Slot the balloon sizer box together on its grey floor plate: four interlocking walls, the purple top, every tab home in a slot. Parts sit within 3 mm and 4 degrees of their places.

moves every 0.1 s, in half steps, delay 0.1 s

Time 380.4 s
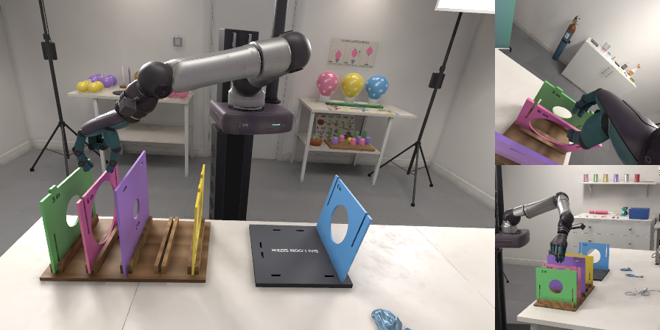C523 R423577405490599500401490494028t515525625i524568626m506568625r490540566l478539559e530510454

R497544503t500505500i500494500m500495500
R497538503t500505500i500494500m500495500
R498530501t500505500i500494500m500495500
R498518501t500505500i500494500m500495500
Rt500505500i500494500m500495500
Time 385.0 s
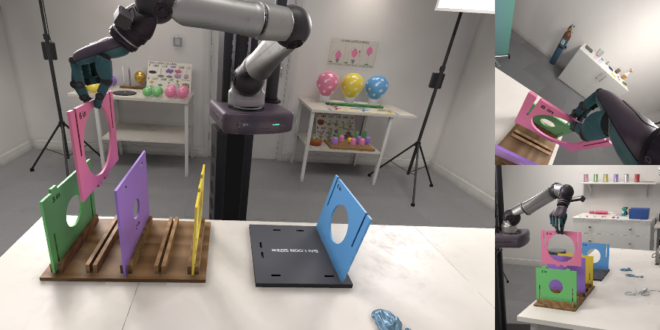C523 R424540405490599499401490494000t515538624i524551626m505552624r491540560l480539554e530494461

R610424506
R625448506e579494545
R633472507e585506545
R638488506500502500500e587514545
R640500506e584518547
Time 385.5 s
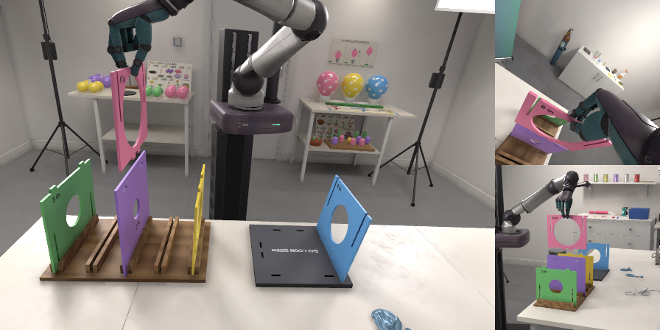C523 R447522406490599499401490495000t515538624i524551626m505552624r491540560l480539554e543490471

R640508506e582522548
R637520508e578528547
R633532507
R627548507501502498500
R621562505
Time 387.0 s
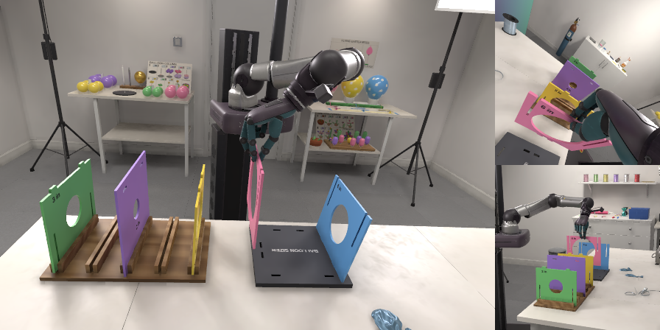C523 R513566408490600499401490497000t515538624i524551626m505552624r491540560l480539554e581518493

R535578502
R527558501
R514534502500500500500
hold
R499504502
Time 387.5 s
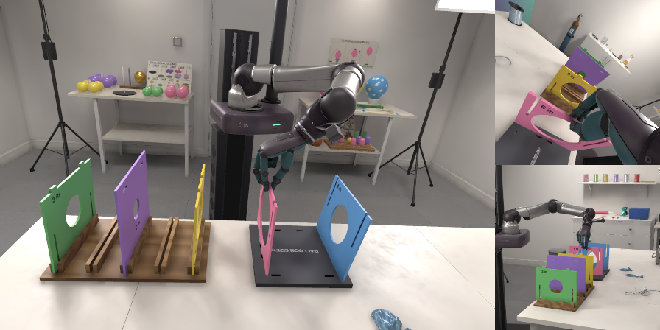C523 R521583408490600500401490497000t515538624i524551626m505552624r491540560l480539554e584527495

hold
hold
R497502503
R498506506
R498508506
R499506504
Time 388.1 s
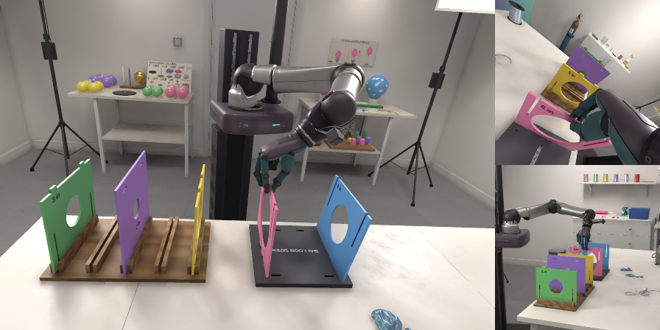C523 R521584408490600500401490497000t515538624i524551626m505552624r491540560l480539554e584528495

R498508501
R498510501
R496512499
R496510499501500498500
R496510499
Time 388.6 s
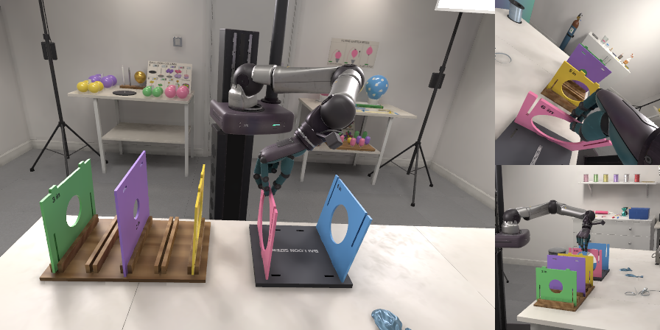C523 R521586409490600500401490497000t515538624i524551626m505552624r491540560l480539554e584528495

R496508501
R498506501
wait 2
Rt502520492i497490496m500492496l500499500
R498504501t501500500i500499500m500499500l500500501
Rt500498500i500502500m500502500l500501500
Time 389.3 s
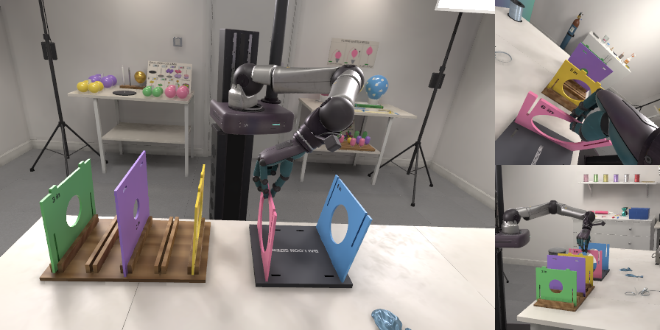C523 R521587408491600500400491497000t515538624i524552626m506553624r491540560l479538554e584529495

Rt500496500i500504500m500504500l500501500
Rt500494499i499510499m500508500r500500502l500500501
Ri500513499m500506501r500500503
Rt500498500i500509498r500500504l500500502
Rt500501500i500503499r499501503l500500502
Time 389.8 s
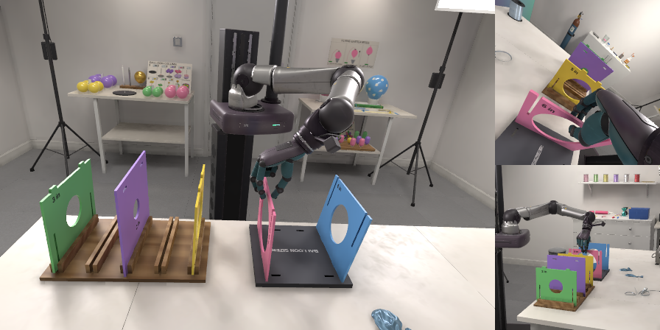C523 R521588408491600500400491497013t515531624i524559626m506560625r491540561l479539555e584529495

Ri500499500r499500502
Ri500498500r500500502l500500502
Rr500500502
Rl500500502
hold
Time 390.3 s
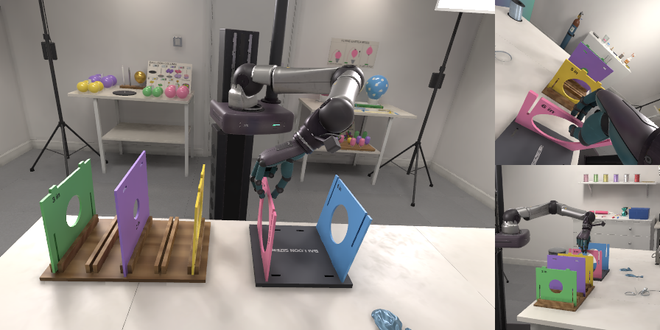C523 R521588408491600500400491497014t515532624i524561625m506561625r490540565l478539558e584529495

hold
hold
R498472501t500490500i500510500m501510500
R494444500
R477414500
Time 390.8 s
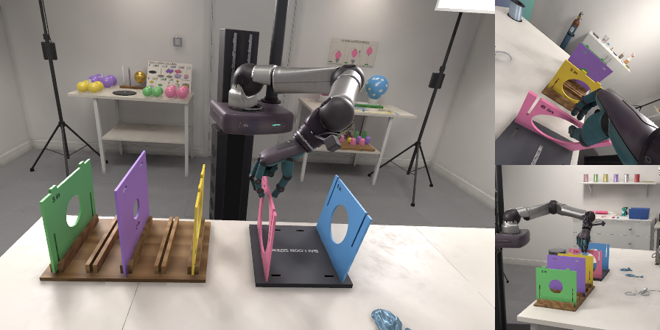C523 R521586408491600500400491497023t515528624i524566625m506566625r490540566l478539559e584529495

R452402499m500503500e485452487
R420412498502500501500e478456475
R395432497e471464463
R376456496499498502500e466470453
R368474496499498502500e461476447
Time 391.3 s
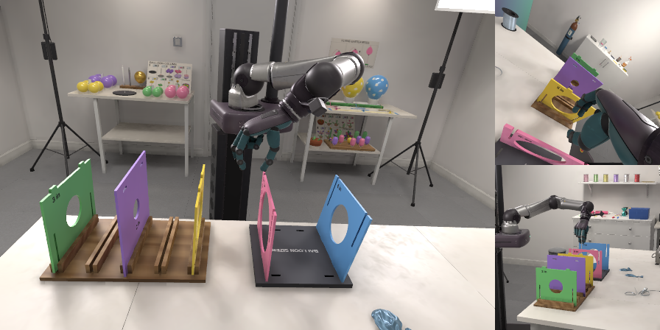C523 R508569408491600501400491497034t515522624i524571625m506571625r490540566l478539559e580519491

R364486497e456482442
R364496497499498502500
R364498497
R362500496
R362500496499498504500
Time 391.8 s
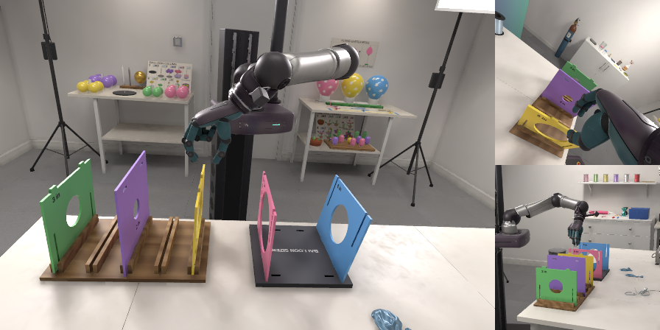C523 R480567406490599500401490496034t515522624i524571625m506571625r490540566l478539559e571514480

R362500496e431490437
R364500497e426494438
R364498497
R364498497499500502500
R364498497499498504500
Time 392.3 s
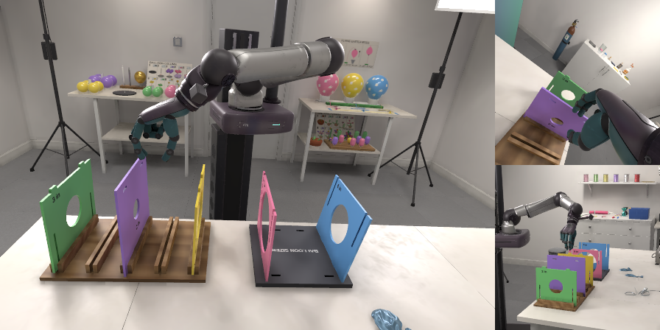C523 R452567405488599500401488495034t515522624i524571625m506571625r490540566l478539559e556511466

R363504499
R363506499e400502451
R366512497
R372520497
R387530497
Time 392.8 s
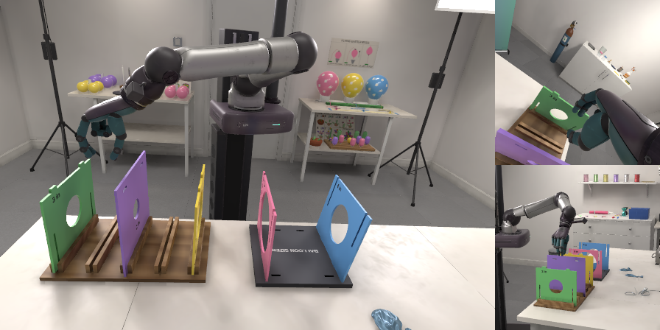C523 R423568404487599500401487494034t515522624i524571625m506571625r490540566l478539559e535510455

R404536500
R433540502
R456538502
R479528502
hold
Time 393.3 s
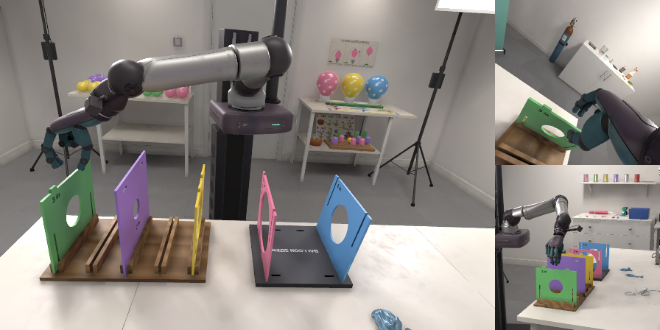C523 R407576404487599500401487494034t515522624i524571625m506571625r490540566l478539559e518513450

hold
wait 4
R501496502
hold
hold
R503470503t500496500i500504500m500504500
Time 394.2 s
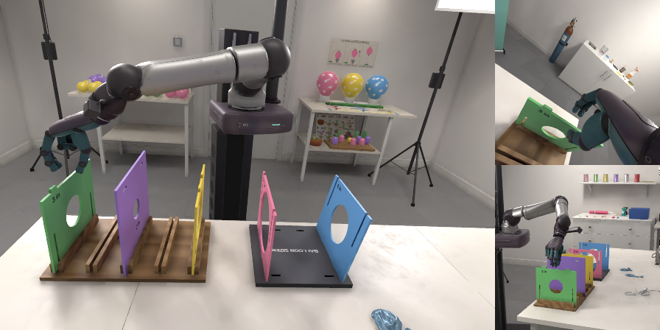C523 R406577403487599500401487494034t515522624i524571625m506571625r490540566l478539559e517514449

R512444503
R546428505e545468519
R585436508e578474526
R618456509e607482534
R635474509e615490541
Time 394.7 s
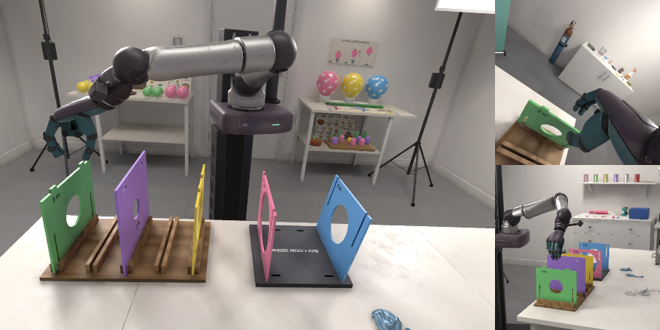C523 R412568404487599500401487494041t515519624i524575625m506575625r490540566l478539559e523510452

R640486511e618500546
R643494509
R642498511
R643500509
R640500511501500498500
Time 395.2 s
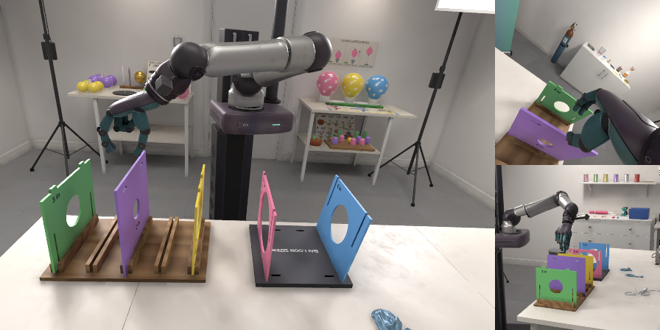C523 R441564405486599499401486494041t515519624i524575625m506575625r490540566l478539559e547509462

R641500509e592520565
R641500509
R641500509
R640500511501500498500
R640500511
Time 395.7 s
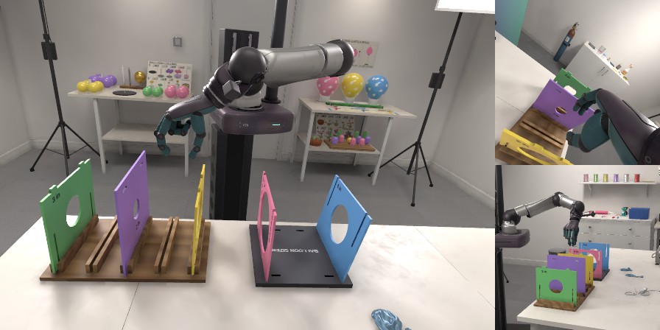C523 R471564407487599499401487494041t515519624i524575625m506575625r490540566l478539559e567512476

R641502509e559522571
R641502509501500498500e554528567
R641506509
R639508508
R639510508
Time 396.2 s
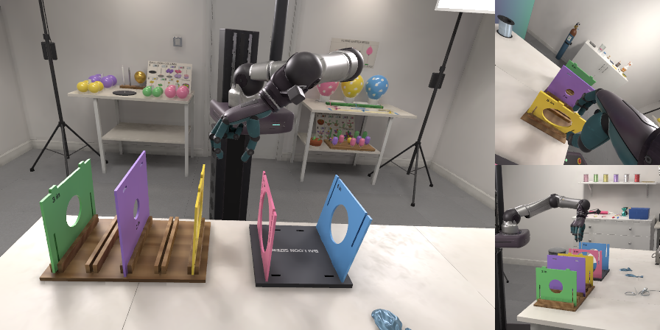C523 R501565409487599499401487494041t515519624i524575625m506575625r490540566l478539559e579517491

R639514508501500498500
R638520510e526524547
R638524510e522528540
R637528510e518530532
R635530507e514528525
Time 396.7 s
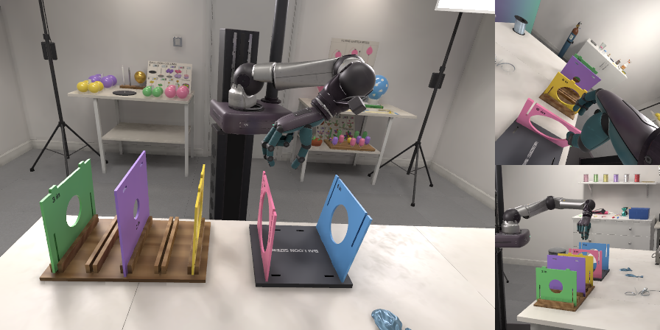C523 R531568410488599499401488494041t515519624i524575625m506575625r490540566l478539559e586522501

R635532509501500496500e510526515
R631534508
R620534509
R606530507
R584524505
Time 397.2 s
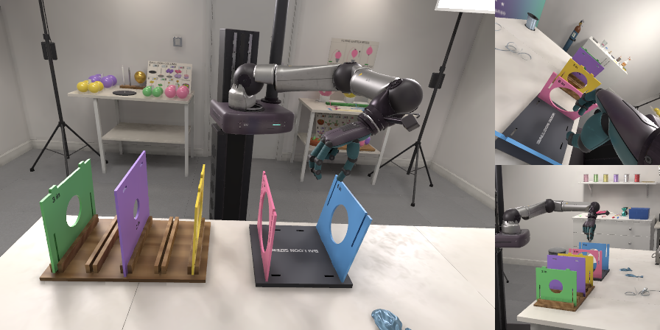C523 R559575412489599499401489494041t515519624i524575625m506575625r490540566l478539559e588527505

R563516505
R536510504
hold
hold
hold
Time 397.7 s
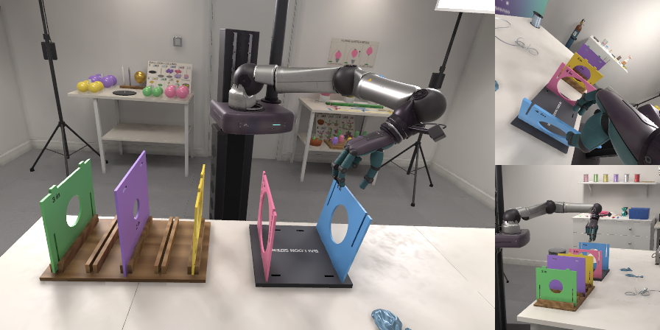C523 R572579412489599499401489494041t515519624i524575625m506575625r490540566l478539559e588529504

hold
hold
hold
R496498499
hold
hold
R496500501
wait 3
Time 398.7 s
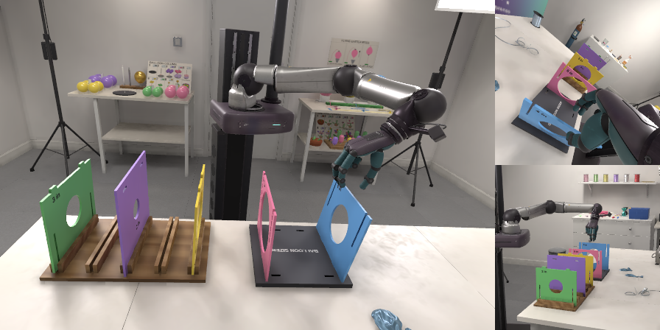C523 R572579412489599500401489494041t515519624i524575625m506575625r490540566l478539559e588529504

R494520500
R492540498498500499500e502526501
R490552497e502536499
R492546498
R494530498
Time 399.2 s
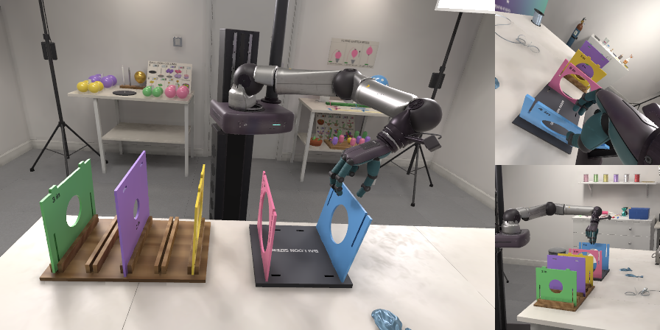C523 R571584412489599499401489494041t515519624i524575625m506575625r490540566l478539559e588532504

hold
hold
hold
hold
R495500503t500512500i500489500m500488500
R491500502
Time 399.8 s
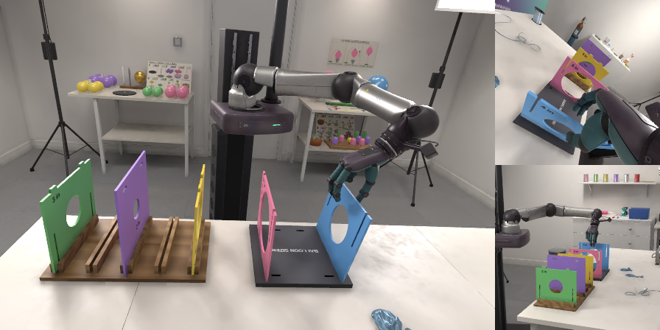C523 R571588411489599499401489494041t515519624i524575625m506575625r490540566l478539559e588535504

R487500503t500511500i500489500m500489500
R485498502t500504499i499498500m500498499
R483498501t501514496i499493498m499493497r500500498l501501498
R484498499t500501500i500499500m500498500r500500499l501500500
R484498499t501510497i499493498m500493498r500500498l500501499
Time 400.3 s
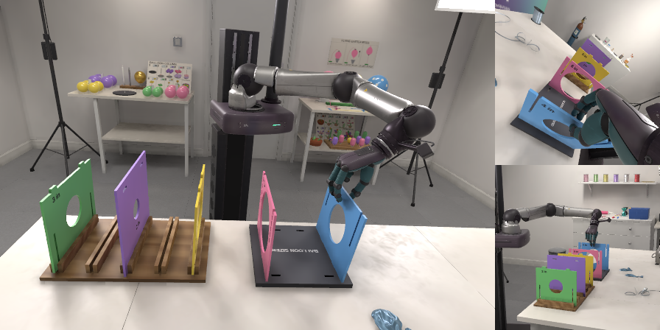C523 R569589411489599499401489494008t515537622i523561624m506560624r490540565l479539558e588534504

R485498500t500495502i500501501m500502501r500500501l500500501
R487498501t501504499i500498500m500498499r500500499
R489498501t500505499i500498500m500497499r500500497l501500497
Rt499496502i501501501m500502502r500500501l500500501
Rt499493502m500504502
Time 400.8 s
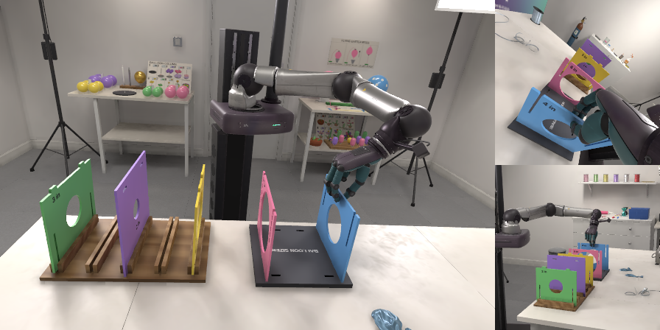C523 R566589411489599499401489494004t516539622i523558624m506557624r490540564l479539558e588534504

Rt499492503r500500502l500500502
Rt500497501i500501500r500500501
hold
hold
Rt500501499
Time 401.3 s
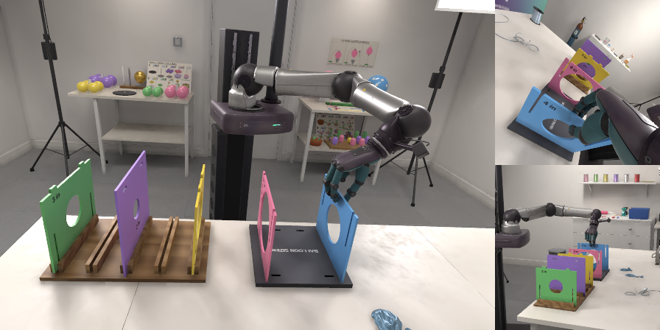C523 R566589411489599499401489494014t515532625i524561625m506561626r490540566l479539559e588534504

hold
hold
hold
R496470501t500494500i500506500m500506500
R491438502t500490500i500510500m500510500
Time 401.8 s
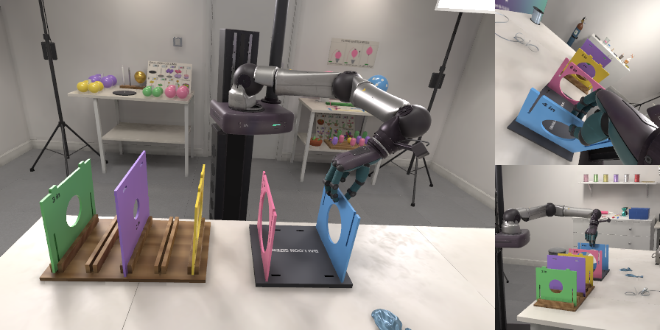C523 R566588411489599499401489494014t515533624i524561625m506562626r490540566l479539559e588534504

R471406500
R446396499e494450498
R412408496502500501500e492456498
R387430495e492468492
R366458495
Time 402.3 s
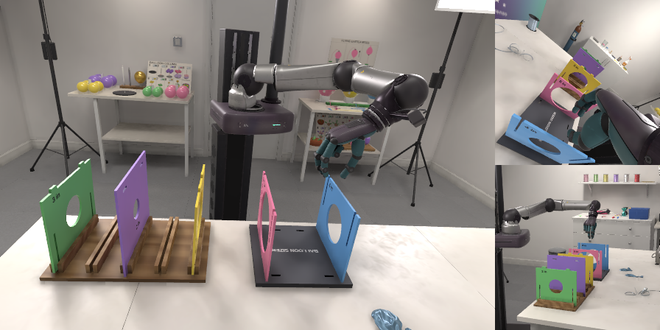C523 R559572411489599499401489494033t515523624i524571625m506571626r490540566l479539559e587526504

R358476495
R355490496
R354496496499500502500e484486468
R354498496e482492462
R354500496e478492454
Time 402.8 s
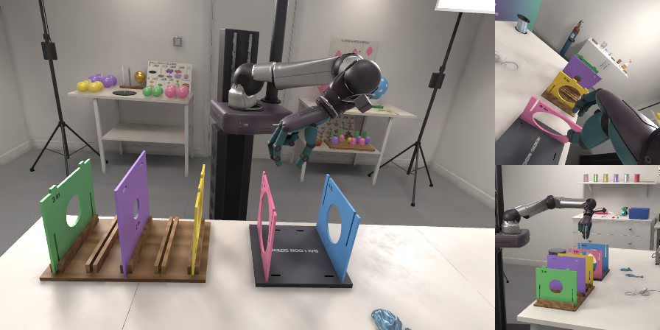C523 R528567409489599500401489494033t515523624i524571625m506571626r490540566l479539559e585520500

R354498496e472486451
R354498496499500502500e468486445
R354498496e461486439
R354500496
R354500496499500502500
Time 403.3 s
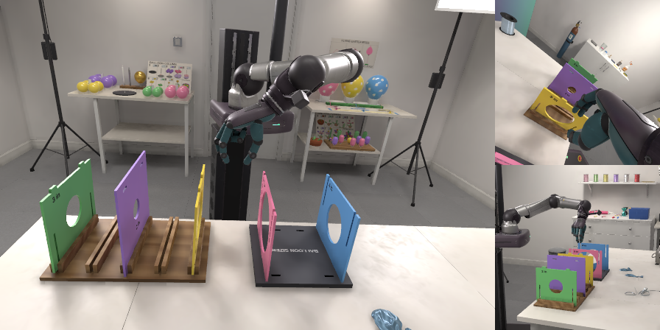C523 R501567408489599500401489494033t515523624i524571625m506571626r490540566l479539559e578517489

R354500496
R355498496
R356500495e429488428
R354498494497500503500
R354500494
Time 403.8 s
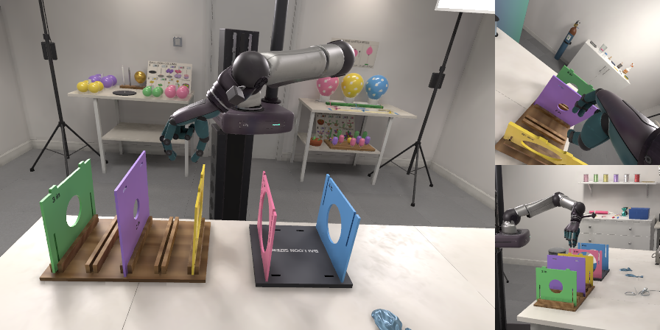C523 R468567406488599500401488494033t515523624i524571625m506571626r490540566l479539559e566512475

R354498496
R355500496499500502500
R354500496e397494440
R356504495e392502442
R356510495
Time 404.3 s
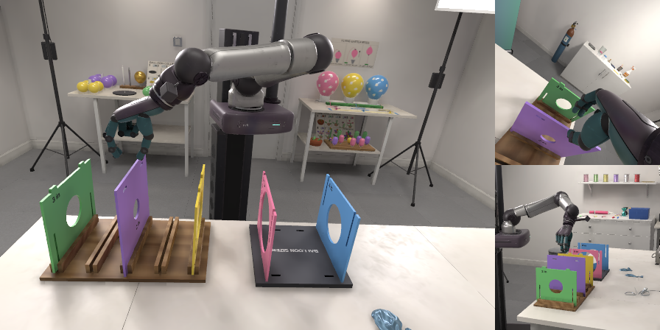C523 R437567405487599500401487494033t515523624i524571625m506571626r490540566l479539559e546510461

R362518496
R374528498
R394538499
R423544499
R450540500
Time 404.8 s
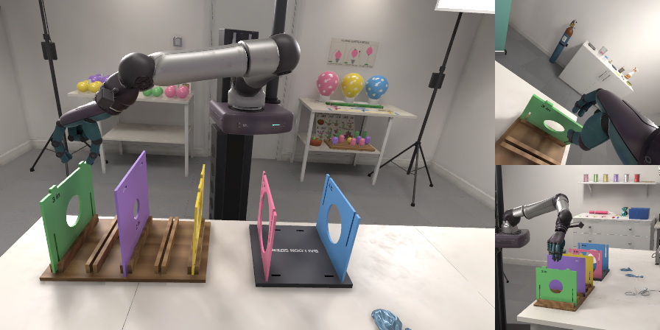C523 R411573404487599500401487494033t515523624i524571625m506571626r490540566l479539559e524511451

R473528501
hold
hold
hold
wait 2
R501498502
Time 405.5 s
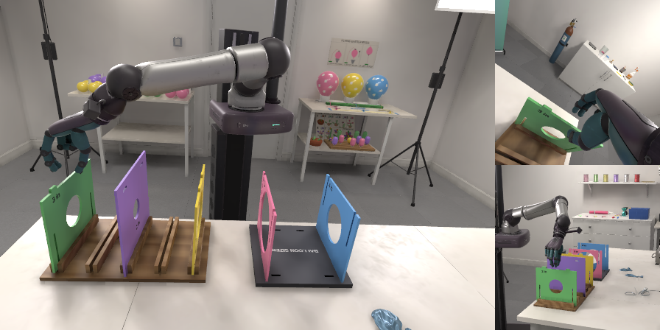C523 R406577404486599500401486494033t515523624i524571625m506571626r490540566l479539559e517514449

R503498503
hold
R503498503
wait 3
R499510504t500505500i500495500m500494500
R496524505498502501500
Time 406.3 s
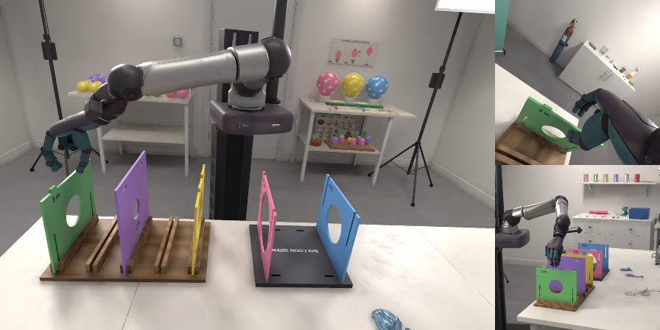C523 R407577404486599500401486494033t515523624i524571625m506571626r490540566l479539559e518514449

R495538505i500495500m500494500
R495542503t500503500i500495500m500494500e498532491
R495540503500500500500t500503500i500495500m500494500
R498530501t500503500i500495500m500494499
R497518503t500504500i500495500m500494499
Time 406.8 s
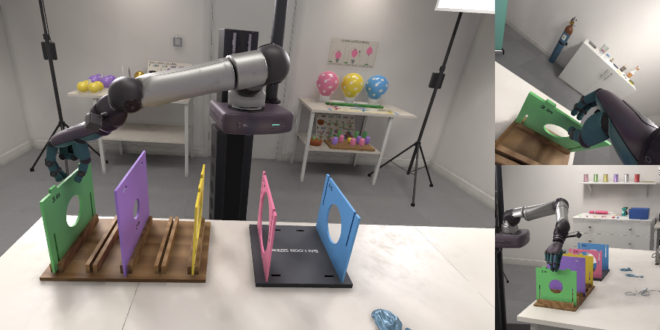C523 R406584404486599499401486495018t515529624i524563625m506562626r490540566l479539559e517519448

R499508502t500504500i500495500m500495500
Rt500504500i500494500m500496500
Rt500504500i500494500m500495500
Rt500504500i500494500m500495500
Rt500504500
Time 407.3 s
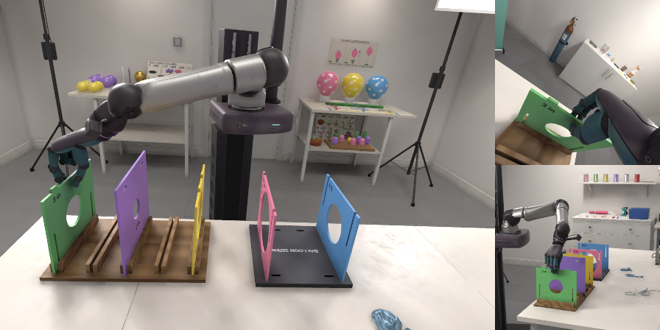C523 R405587404486599499401486494005t515534624i524555626m506554625r490540566l479539559e517520448

Rt501507498i499496498m500497498
Rt502521491i497491495m499491494r500500497l500500498
Rt504533483i495485492m498486490l501500497
Rt505534482i495483492m498484490r500500497
Rt505533483i498482491m498483490r500500497l501501497
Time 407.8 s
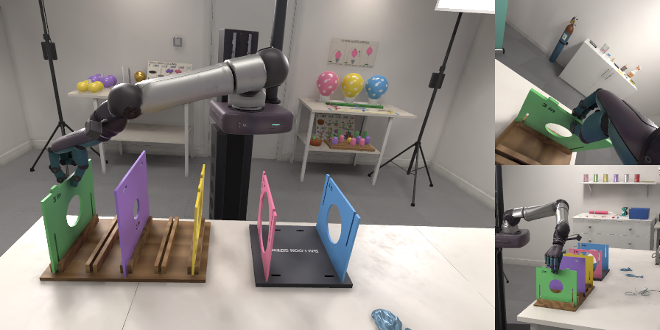C523 R405587404486599499401486494000t515538623i521552625m507552625r490540564l479539558e517520448

Ri499481491r500500497
Rl501499498
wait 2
Rl501499500
Ri494481490
hold
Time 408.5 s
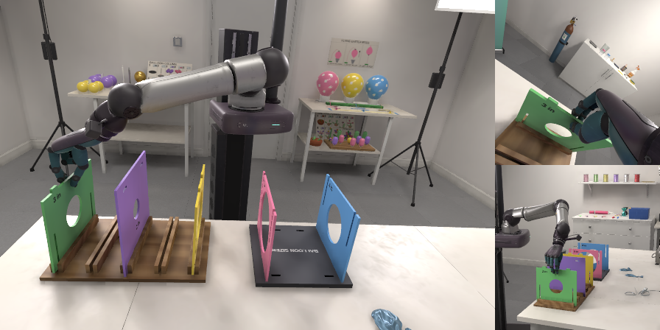C523 R405587404486599499401486494000t516537624i524551625m506551625r490540560l480538554e517520448

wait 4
R501484502
R501468502
R503448503
R503438503
R503440503
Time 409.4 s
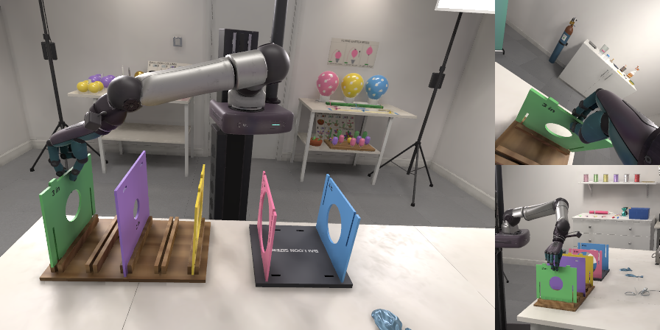C523 R405582404486599499401486494000t515538624i523551625m506551625r490540560l480538554e517518448

R501450502
R501470502
hold
hold
hold
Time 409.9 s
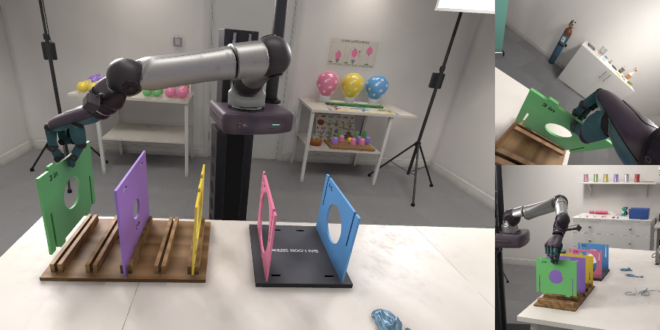C523 R406574404486599499401486494000t515538624i523551625m506551625r490540560l480538554e518513450

R508470500
R518440501
R530402498500496500500e526456520
R538380498500490500500e531440530
R542368497500480500500e528424539
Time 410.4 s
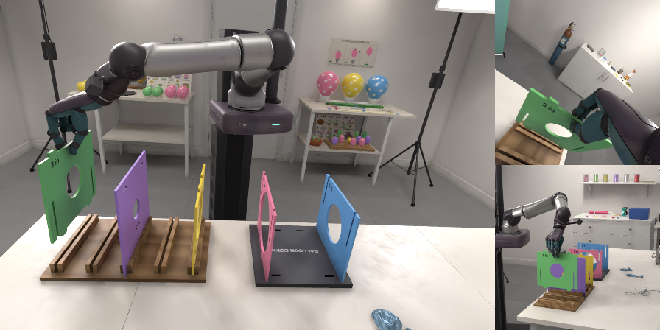C523 R408567404486599499401486494000t515538624i523551625m506551625r490540560l480538554e520509451

R544364500500472500500e524412548
R550364500501466498500
R559370498502462499500
R576380495502460499500
R592394491500458500500
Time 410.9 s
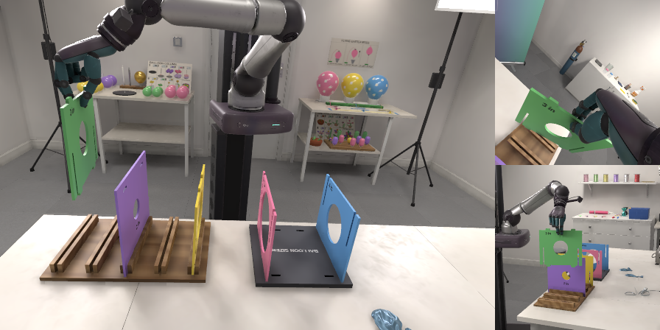C523 R419537402487599497405486472000t515538624i523551625m506551625r490540560l480538554e525491462

R609414489500456500500
R622434489501456498500e550438581
R630456487502454499500e550448581
R635472486501452498500e546454581
R639486485501452498500e539456584
